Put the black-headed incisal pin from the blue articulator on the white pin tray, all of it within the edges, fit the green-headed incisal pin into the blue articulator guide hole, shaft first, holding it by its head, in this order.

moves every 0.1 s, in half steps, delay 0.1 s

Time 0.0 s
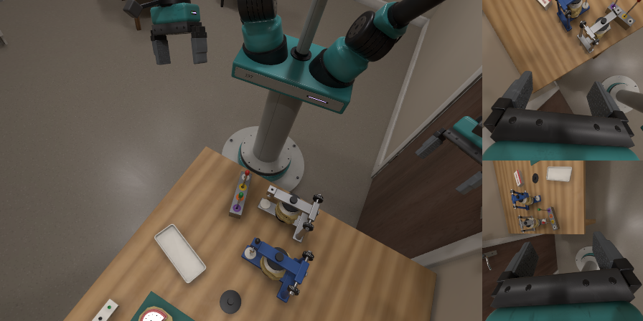C558 R482611381515580442417542537094 L617617322451579464466521592094

hold
R498500499
R498500493499500502500
R494502482498498506500
R489504470496498507500
R486506457495498512500
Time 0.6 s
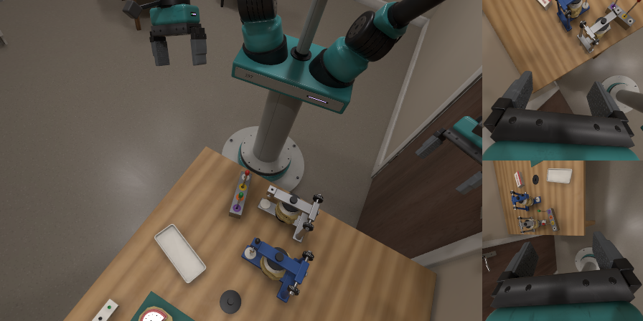C558 R481611379514580441416541536094 L617617322451579464466521592094

R486508449493496515500
R486508436491494516500
R487508426490494518500
R491510417487490518500
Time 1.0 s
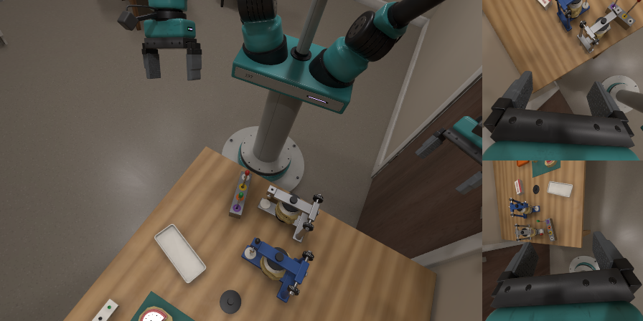C558 R478613368508578438411534531094 L617617322451579464466521592094

R498512409486488520500
R504516402485484521500
R515518398483482520500
R524522394482480519500
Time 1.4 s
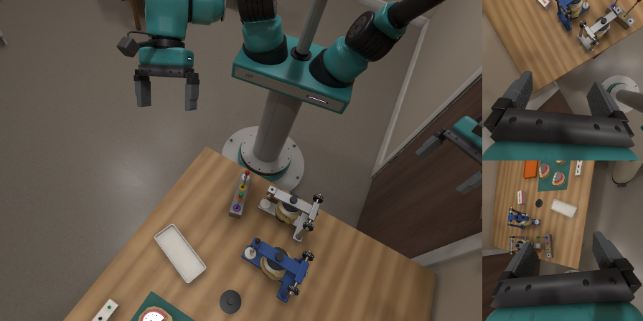C558 R478615348503572431405523520094 L617617322451579464466521592094

R535526396481476516500
R547530401483474514500
R558534403484470513500
R565540411485468511500
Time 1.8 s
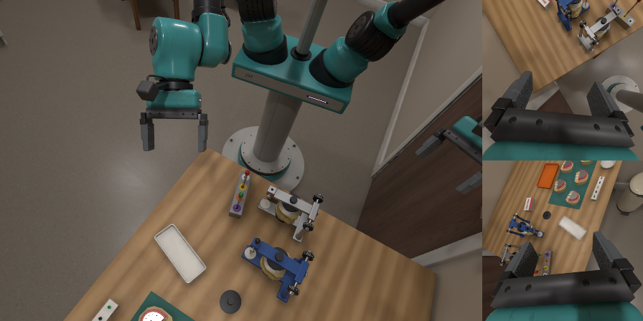C558 R485621326507564424401512500094 L617617322451579464466521592094

R571546421488468508500
R577550434489468507500
R580554442491466505500
R577554455493468502500
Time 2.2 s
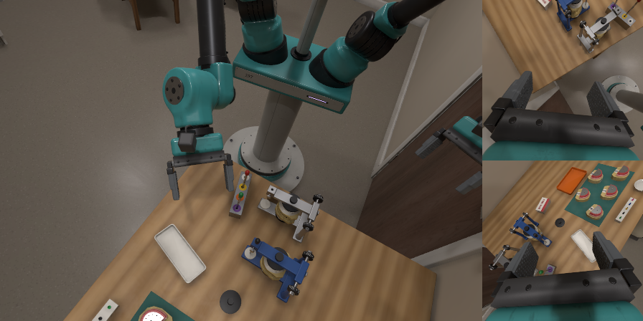C558 R501631309521558422403504476094 L617617322451579464466521592094

R574554465496470502500
R570550473496472502500
R562548482497476500500
R554542488500480500500
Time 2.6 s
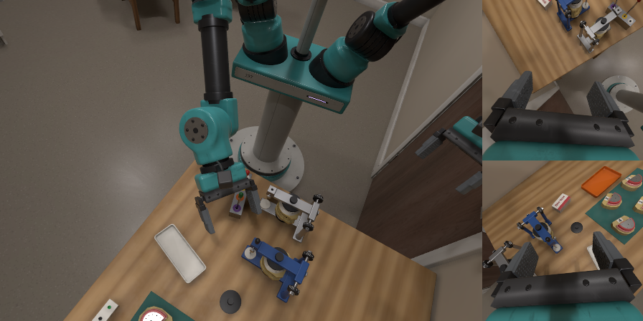C558 R519644300539556427412500453094 L617617322451579464466521592094

R540532492500484500500
R529526496500488500500
R520516498500492500500
R510508501
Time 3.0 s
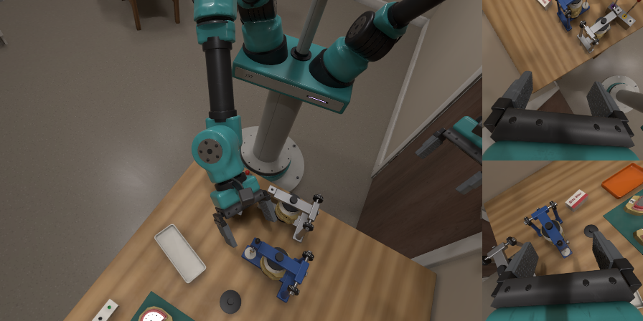C558 R527651299546556431417500444094 L617617322451579464466521592094

hold
hold
R500500497500500500460
R505500494500500500460
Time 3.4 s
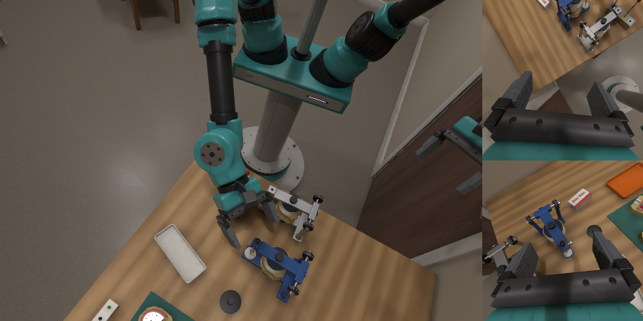C558 R528652299547556432418500443094 L617617322451579464466521592094

R512502489500500500460
R514504486500500500460
R514510486500500500463
R510516488
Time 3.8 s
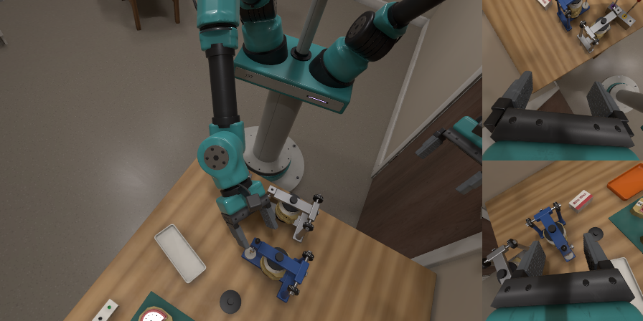C558 R530652297547556432418500443062 L617617322451579464466521592094

R508522491
R505524491
R505524494
R503514497
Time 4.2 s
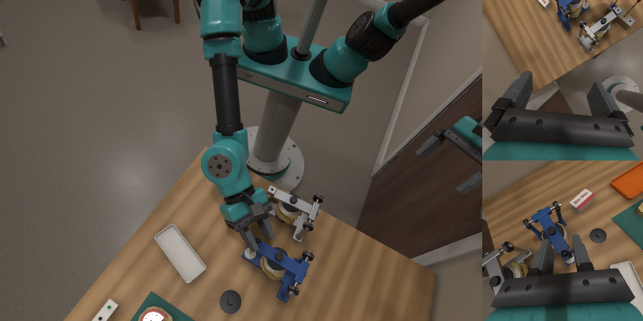C558 R532657295548556432418500443034 L617617322451579464466521592094

hold
hold
R500500500500500500466
hold
hold
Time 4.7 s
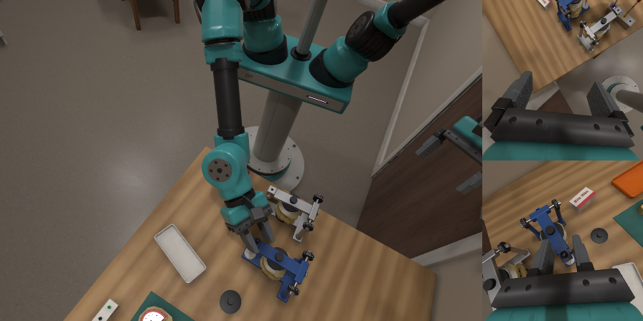C558 R532658294547556432418500443033 L617617322451579464466521592094

hold
hold
hold
R500496500
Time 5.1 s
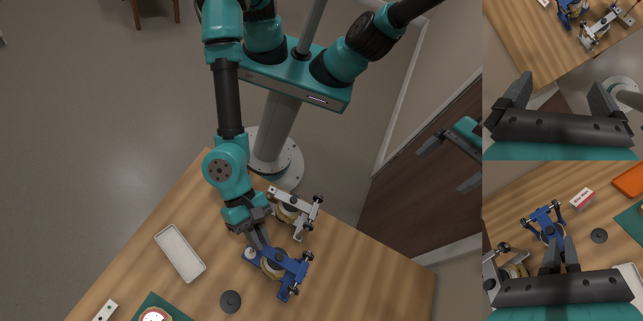C558 R532658294547556432418500443011 L617617322451579464466521592094

R500476500
R500450500
R500428500
R500416500
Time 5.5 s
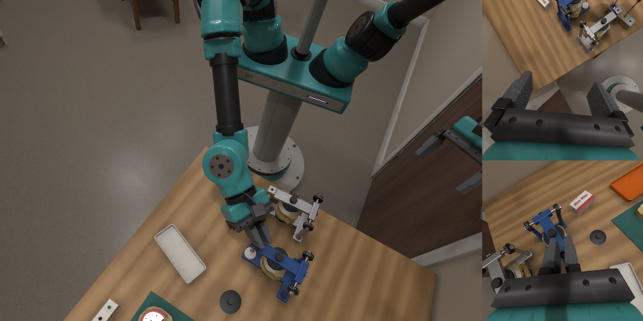C558 R532653294547556432418500443011 L617617322451579464466521592094

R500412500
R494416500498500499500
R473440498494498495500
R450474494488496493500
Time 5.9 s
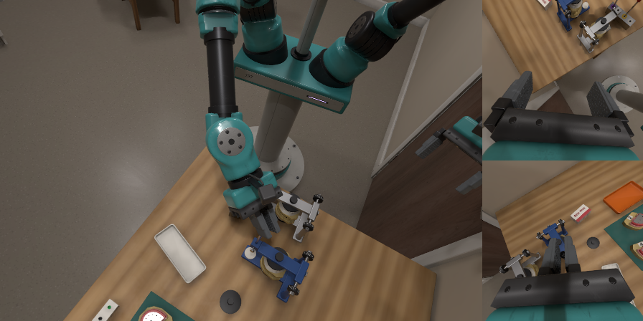C558 R532635294547556432418500443011 L617617322451579464466521592094

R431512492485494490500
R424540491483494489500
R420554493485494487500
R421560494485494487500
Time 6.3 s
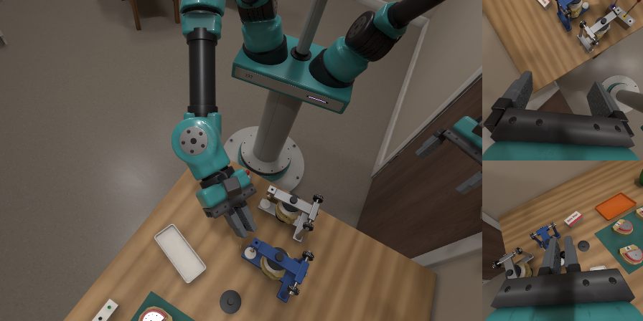C558 R519635293554545429420500440011 L617617322451579464466521592094

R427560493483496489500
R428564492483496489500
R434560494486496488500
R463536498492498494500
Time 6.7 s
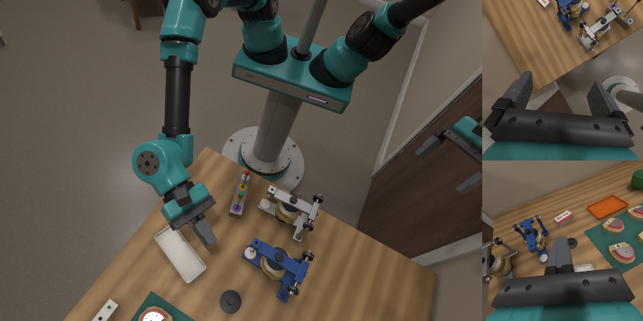C558 R502648291560531427423500436000 L617617322451579464466521592094

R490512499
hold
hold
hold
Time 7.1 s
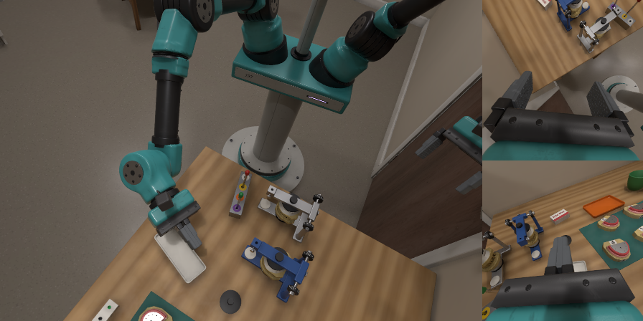C558 R497653291562527426423500436000 L617617322451579464466521592094

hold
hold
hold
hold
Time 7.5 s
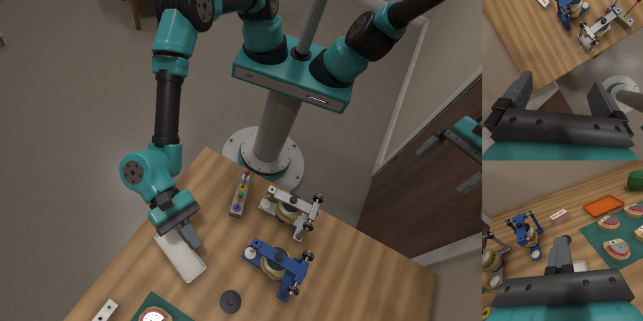C558 R497653291562527426423500436000 L617617322451579464466521592094

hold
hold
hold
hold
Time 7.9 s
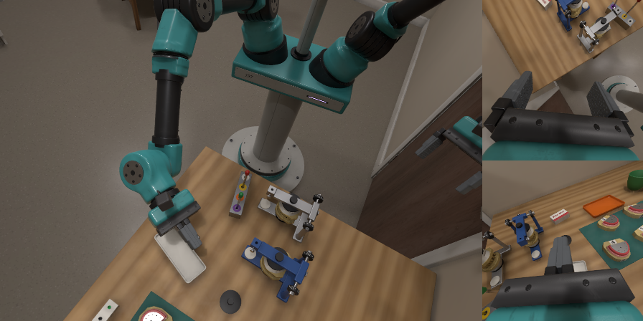C558 R497653291562527426423500436000 L617617322451579464466521592094

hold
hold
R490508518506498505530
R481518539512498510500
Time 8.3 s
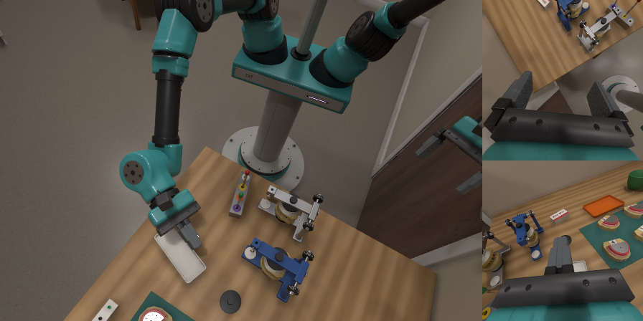C558 R497653291562527426423500436000 L617617322451579464466521592094

R467526561518496515500
R461536577524494521500
R455546585528494523500
R455554588529494524500
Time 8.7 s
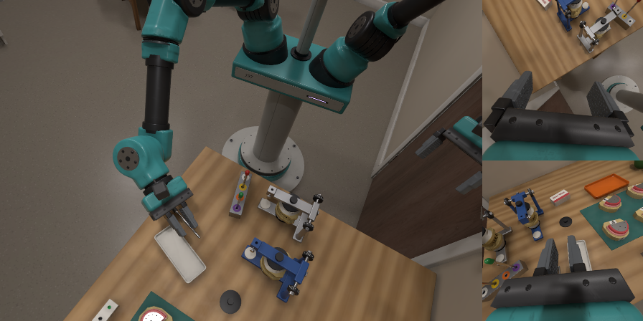C558 R491659303560543432425500434024 L617617322451579464466521592094

R457564579525494523500
R462570570522494521500
R473560553518496515500
R482538534511498509500
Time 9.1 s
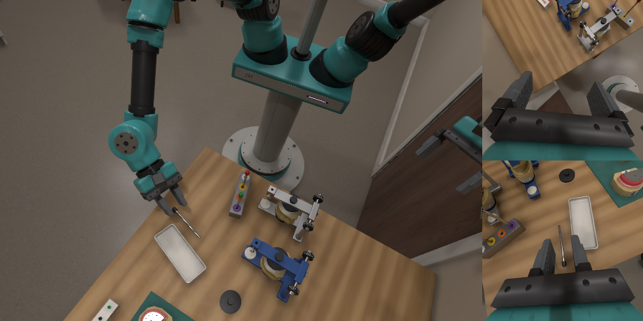C558 R481672320553564445428500431030 L617617322451579464466521592094

R491520516506498505500
hold
hold
R500500500
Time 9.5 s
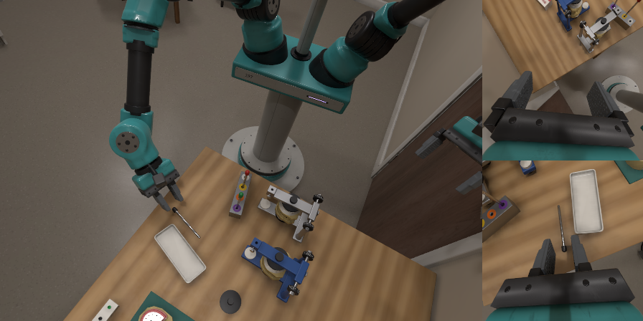C558 R479678325550570449429500430030 L617617322451579464466521592094

R500502500
R504512498
R507524495
R508532494
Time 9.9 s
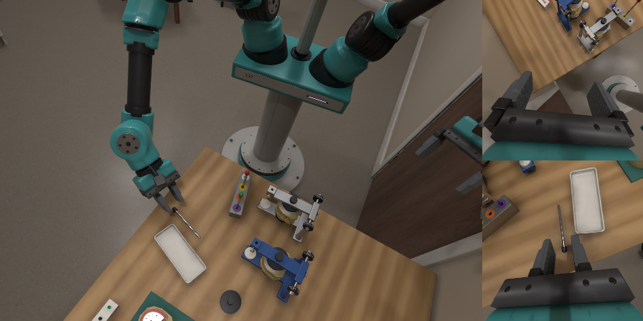C558 R480679325550570449429500430030 L617617322451579464466521592094

R508532494
R508530496
R505526497
R504518498
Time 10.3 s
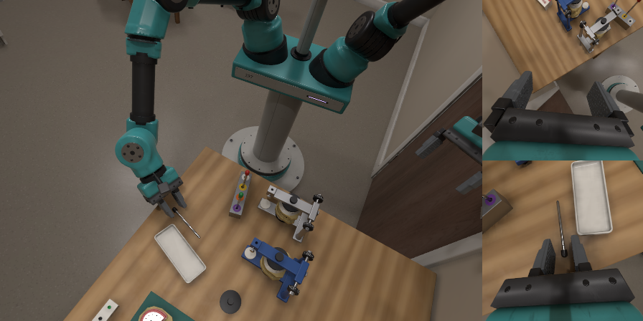C558 R481686324550570449429500430030 L617617322451579464466521592094

hold
hold
R500500500500500500470
hold
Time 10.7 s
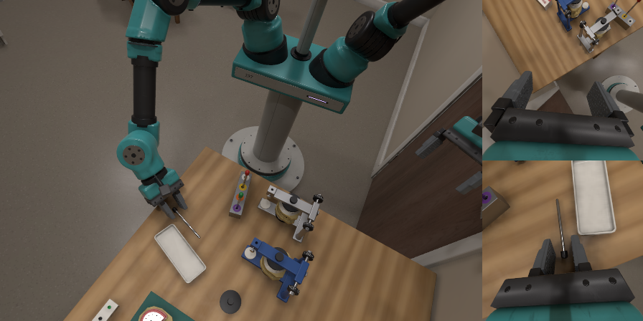C558 R481687323550570449429500430029 L617617322451579464466521592094

hold
hold
hold
hold
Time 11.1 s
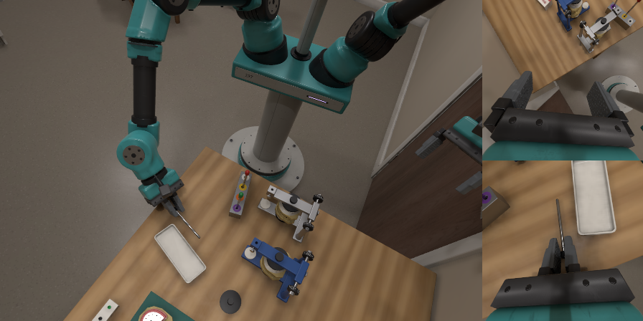C558 R481687323550570449429500430010 L617617322451579464466521592094

R501490498
R501470498
R499452486
R495448459500502500500
R493456431500506500500
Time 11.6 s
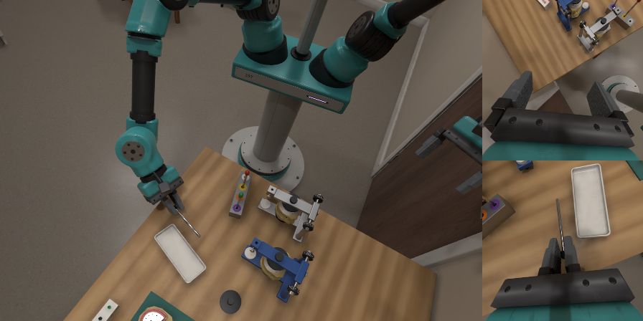C558 R482682322550570449429500430010 L617617322451579464466521592094

R492472413500508500500
R493500421498508499500
R495532446498506499500
R496546473
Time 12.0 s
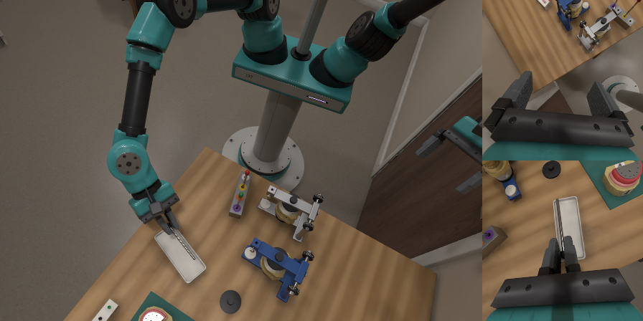C558 R480676306548570447426500433010 L617617322451579464466521592094

R498540490
R498528499
R500524500
R500518500
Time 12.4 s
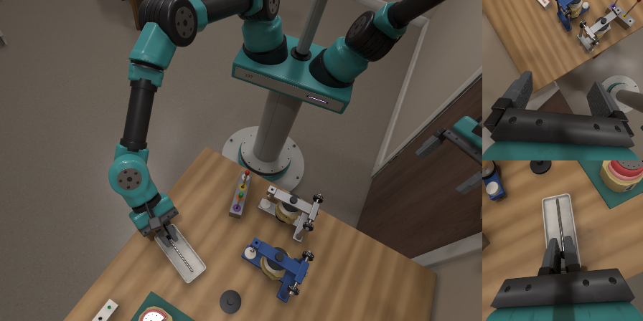C558 R480684302547569446425500434010 L617617322451579464466521592094

R500508500
hold
hold
R500500500500500500513
